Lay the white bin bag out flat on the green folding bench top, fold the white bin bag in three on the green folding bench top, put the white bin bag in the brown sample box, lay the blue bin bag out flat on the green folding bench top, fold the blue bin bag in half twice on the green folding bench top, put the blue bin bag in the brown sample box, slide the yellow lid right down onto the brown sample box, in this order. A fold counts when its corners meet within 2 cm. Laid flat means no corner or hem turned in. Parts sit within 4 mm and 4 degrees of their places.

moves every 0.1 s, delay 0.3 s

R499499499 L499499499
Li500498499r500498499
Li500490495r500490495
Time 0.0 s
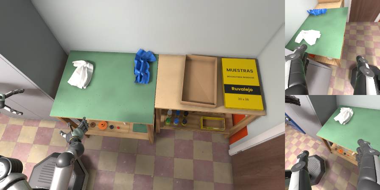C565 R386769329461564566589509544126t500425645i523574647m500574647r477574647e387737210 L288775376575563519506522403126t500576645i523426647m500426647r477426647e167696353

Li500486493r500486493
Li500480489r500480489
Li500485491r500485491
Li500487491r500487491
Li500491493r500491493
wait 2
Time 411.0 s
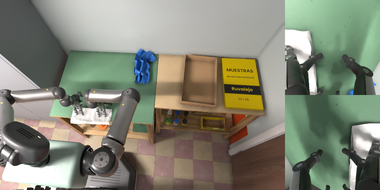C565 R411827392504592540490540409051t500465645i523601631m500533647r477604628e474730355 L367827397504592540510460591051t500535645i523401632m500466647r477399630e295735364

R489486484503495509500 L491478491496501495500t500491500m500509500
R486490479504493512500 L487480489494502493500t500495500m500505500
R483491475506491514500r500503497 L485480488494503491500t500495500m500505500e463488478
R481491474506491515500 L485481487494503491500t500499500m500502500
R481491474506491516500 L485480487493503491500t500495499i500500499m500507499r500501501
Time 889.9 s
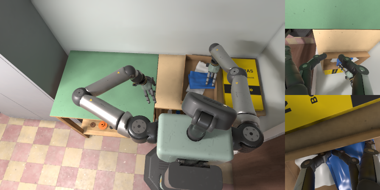C565 R618833442509599489465493406000t500488643i523589640m500505644r477587641e617732380 L505795401544589511511483598030t500525645i523398629m500477647r477398629e412721353

hold
hold
hold
hold
hold
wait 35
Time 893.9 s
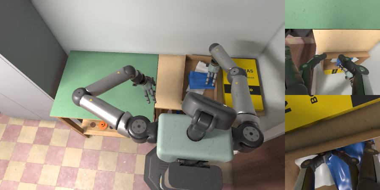C565 R618833442509599489465493406000t500488643i523589640m500505644r477587641e617732380 L505795401544589511511483598030t500525645i523398629m500477647r477398629e412721353

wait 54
R500498498
R500496498
R500495498499500500500
R501495498
R499495498
R500494498500500501500
R500494498499500501500
R500495498e489501501
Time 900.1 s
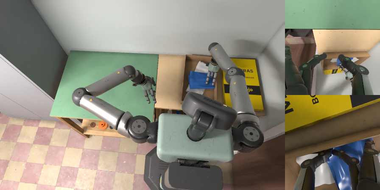C565 R618831442509599489465492407000t500488643i523589640m500505644r477587641e614732381 L505795401544589511511483598030t500525645i523398629m500477647r477398629e412721353

R499496499
R501496499
R500497500e493501501
R500497500e493501500
R499496500e492502499
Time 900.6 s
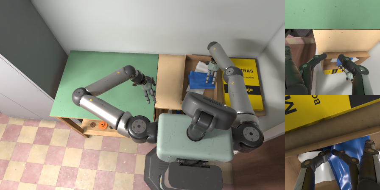C565 R618829443508599487465491407000t500488643i523589640m500505644r477587641e611732381 L505795401544589511511483598030t500525645i523398629m500477647r477398629e412721353

R499498500501500500500e492505500
R500499500
R500500499
R500500499501500500500
R501501499
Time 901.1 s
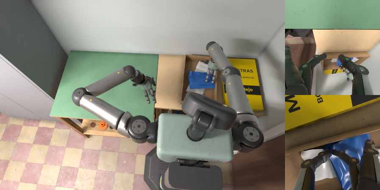C565 R617828445509599488465492407000t500488643i523589640m500505644r477587641e608732381 L505795401544589511511483598030t500525645i523398629m500477647r477398629e412721353

R501500499
R500500499501500500500
hold
hold
hold
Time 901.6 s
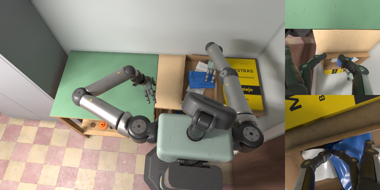C565 R617828446509599489465492407000t500488643i523589640m500505644r477587641e606734381 L505795401544589511511483598030t500525645i523398629m500477647r477398629e412721353

hold
hold
hold
hold
hold
hold
hold
hold
hold
Rt500503499
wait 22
Rt500503499
hold
hold
Rm500496499
hold
hold
Rt500504499
hold
hold
Rm500495498
hold
hold
hold
hold
hold
hold
hold
hold
hold
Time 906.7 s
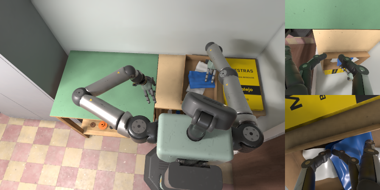C565 R617829447509599489465493406000t500489644i523589640m500505644r477587641e606734381 L505795401544589511511483598030t500525645i523398629m500477647r477398629e412721353

hold
hold
hold
hold
hold
Rt500504499
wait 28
R501500497
R501501497501500499500
R500501496
R501502496502500500500
R501502496502500500500
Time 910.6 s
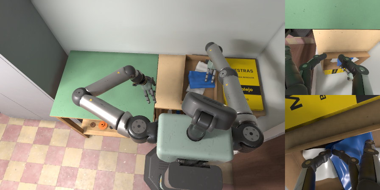C565 R617829447509599489465493406000t500489644i523589640m500505645r477587641e606734381 L505795401544589511511483598030t500525645i523398629m500477647r477398629e412721353

R501502496502500499500
R500502497
R501502497501500500500
R500501497501500500500
R501500497
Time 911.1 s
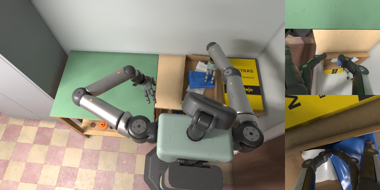C565 R617831446510599492465497406000t500489644i523589640m500505645r477587641e610733381 L505795401544589511511483598030t500525645i523398629m500477647r477398629e412721353

R501500496501500500500
Rt500501499i500503497m500499499r500504497
R501499497501500500500t500494500i500508494m500508501r500511492
R501499498t500490501m500514502
R501498499501500499500t500490501i500514489m500514502
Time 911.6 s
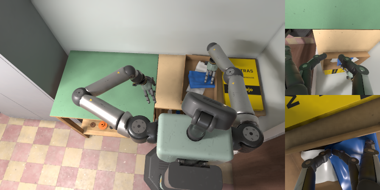C565 R617832446511599494465498406000t500489644i523589640m500505645r477587641e612733381 L505795401544589511511483598030t500525645i523398629m500477647r477398629e412721353

R501499499502500499500m500509501
R502498499i500508493r500504496
R502498499501500500500r500504496
R501498499502500500500
R501499499502500499500r500502498
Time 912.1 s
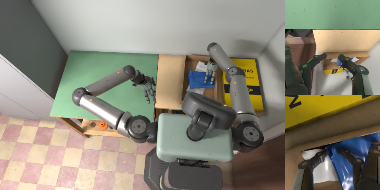C565 R617832447512599496465500406022t500479645i523601631m500519646r477598633e615732381 L505795401544589511511483598030t500525645i523398629m500477647r477398629e412721353

R502499499
R500499500501500500500
R501498500502500500500
hold
R502499499501500500500
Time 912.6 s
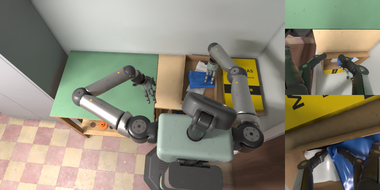C565 R618831448513599498465502406024t500478645i523601631m500520646r477596635e617731381 L505795401544589511511483598030t500525645i523398629m500477647r477398629e412721353

R501499499501500500500
hold
hold
hold
hold
